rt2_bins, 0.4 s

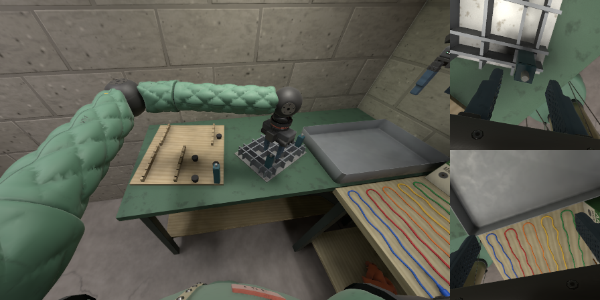R 624 -714 350, 0 0 -100, 0 -100 0, 110. L 571 -208 136, 0 0 -100, -82 -58 0, 50. Base. Head -2 43. Camera 143 -10 563, 72 -2 -69, -3 -100 -1

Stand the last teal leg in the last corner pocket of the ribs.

0 128 128 128 128 128 128 0 124 146 148 128 128 110 139 128 128 128 128 128
